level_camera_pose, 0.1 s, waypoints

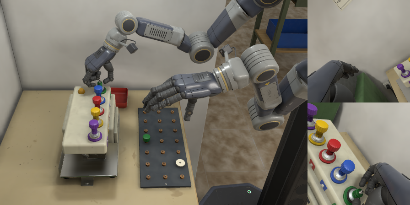R -163 694 973, 0 100 0, -87 0 -49, 14, tips 18 26 106, 17 68 108, 6 44 74, -10 41 66, -21 39 59. L 54 523 641, -47 88 -7, 87 47 13, 96, tips 15 12 123, 21 -106 124, 4 -106 125, -13 -107 122, -28 -104 102. Base. Camera 1661, 2 62 79, 100 -4 0
R459673493500600500413500451014t500500500i500500500m500500500r500500500l500500500 L514631410453588493587547513096t500500500i500500500m500500500r500500500l500500500 B500500500

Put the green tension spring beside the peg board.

R459674493500600500413500451014l500500499 B499500500
